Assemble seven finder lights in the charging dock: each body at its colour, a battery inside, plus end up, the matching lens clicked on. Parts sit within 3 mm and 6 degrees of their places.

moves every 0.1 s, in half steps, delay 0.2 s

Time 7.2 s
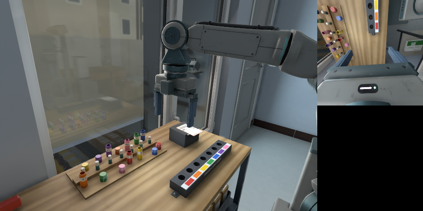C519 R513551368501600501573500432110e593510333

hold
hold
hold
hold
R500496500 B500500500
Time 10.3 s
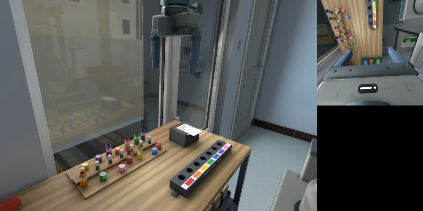C519 R513513368500600501573500432110e590473332

R462514540500534500462
R466514537500538500500
R470516532500538500500
R474516528500540500500
R477518527500540500500
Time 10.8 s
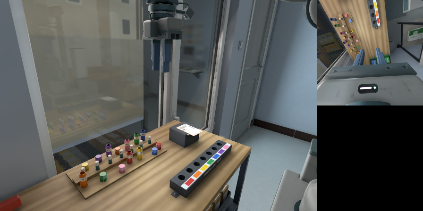C519 R503517378501600500551500414034e577479334

R478520525499538502500
R478522523500538500500
R478520523500538500500
R478524523500538500500
R478526523499538502500
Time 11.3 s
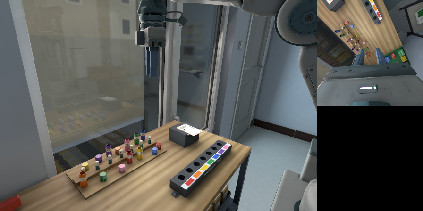C519 R497522385501600500518500402034e568484337

R479528521500540500500
R479530521500540500500
R479532521500538500500
R480536524500538500500
R478542525500538500500
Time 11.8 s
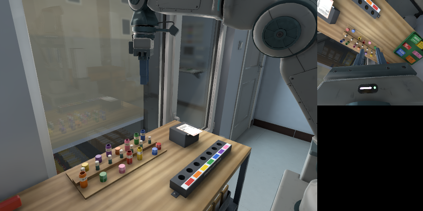C519 R492529390500600500486500401034e561489340

R475550526502538501500
R475556526502538501500
R474568528500538500500
R471582531499538502500e461538509
R471596531499532502500
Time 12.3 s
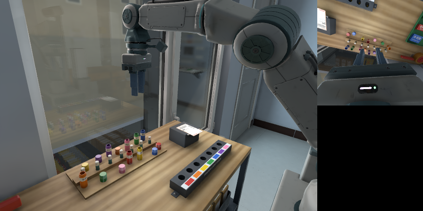C519 R485543397500600500450500413034e553496342

R474602528500526500500
R477606527500518500500
R479610521502510501500
R484612515502506501500
R488610512
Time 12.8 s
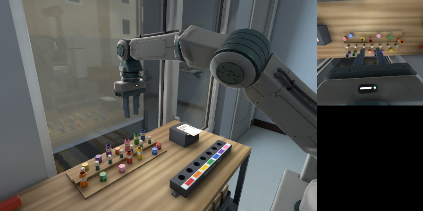C519 R479568404500600499434500425034e544507345

R491606511e473540501
R495596506e476538500
R497570501e483526499
R500544500
R500520500
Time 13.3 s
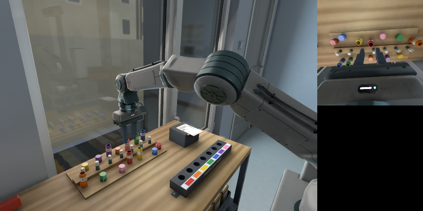C519 R477596406500600500432500426034e538516346

hold
R500500500
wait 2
R501492498
R500490496
R498508495
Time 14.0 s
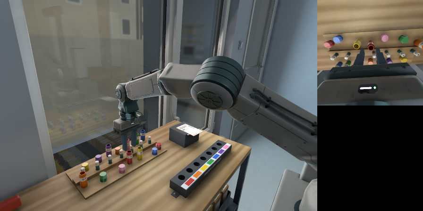C519 R477598406500600500432500426034e537517346

R498534495
R499548497501500498500
R501544498
R500532500
R500520500
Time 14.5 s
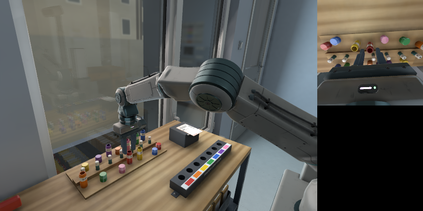C519 R476606405501600500432501426034e535520345

hold
R500504500
hold
R502500501500502500479
hold
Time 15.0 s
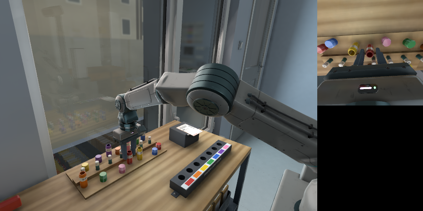C519 R476609405501600501432501426034e535521346

hold
hold
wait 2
R500482500
R503464497
R522446486
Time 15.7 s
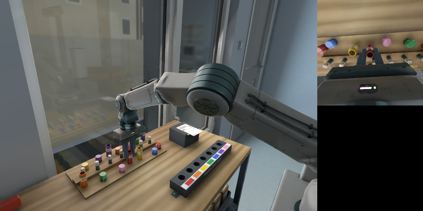C519 R477606405501600501432501427023e535520346

R547442475
R568446461e543426449
R582462454e549426445
R589476450e554430448
R591484449e558434454
